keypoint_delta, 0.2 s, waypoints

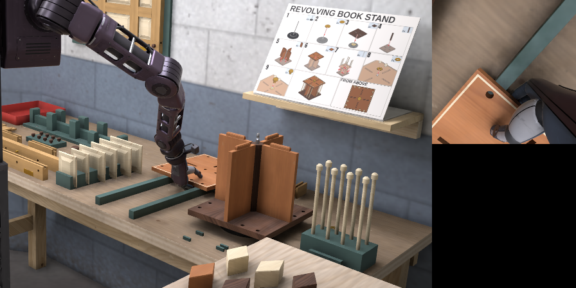R -14 664 1919, 64 38 67, -26 92 -28, 15, tips 13 26 105, 18 53 106, 3 54 105, -11 55 102, -23 63 91. Base. Camera 696, 2 27 96, 100 -6 0

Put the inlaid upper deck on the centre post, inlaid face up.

R500500501499506498503493502t500505500i500500500m500494500r500495500l500500500 B500500500
